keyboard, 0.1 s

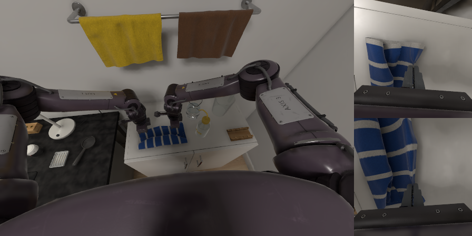R -17 644 358, -1 100 8, -13 -8 99, 2. L -191 645 329, -2 100 8, -19 -8 98, 2. Base. Camera 1039, 0 84 54, 100 0 0

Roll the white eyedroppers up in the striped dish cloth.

R> r4 s4 i2 x1 L> d1 r4 s4 i1 x2
